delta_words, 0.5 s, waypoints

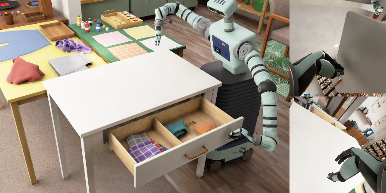R 112 880 2019, 0 100 0, -21 0 -98, 40, tips 13 13 105, 18 66 105, 4 65 105. L 478 1085 1279, -87 47 14, 46 88 -7, 0, tips 12 -34 105, 18 -40 105, 3 -42 105. Base. Camera 1853, 1 55 84, 100 -2 0

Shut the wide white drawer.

R open 1t500500500i500500500m500500500 L left 2 down 2 away 2 tipaway 0t501496498i500499500m500501500 B500500500
